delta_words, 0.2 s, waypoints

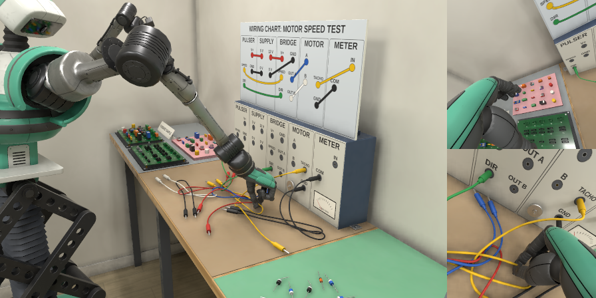R 96 494 1001, -4 99 10, 94 0 35, 0, tips 15 40 125, 17 51 125, 6 43 73, -9 40 65, -22 39 58. L -229 157 1366, 0 100 0, -70 0 -71, 96, tips 15 12 123, 21 -106 124, 4 -106 125, -13 -107 122, -28 -104 102. Base. Camera 510, 0 31 95, 100 1 0

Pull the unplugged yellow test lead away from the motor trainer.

R right 1 up 2 near 4 cw 1 open 1t502519492i503482492m500500497r500500497l501500497 L right 0 B500500500
